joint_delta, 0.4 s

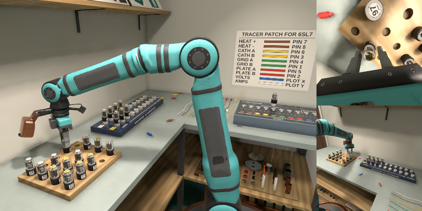R joints 5 7 102 0 71 -48, 708 -59 66, 0 0 -100, -68 74 0, 42. Base. Camera 227 745 514, 11 -94 -33, -99 -11 -2

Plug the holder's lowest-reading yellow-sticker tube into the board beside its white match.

R501500504500495499500 B500500500
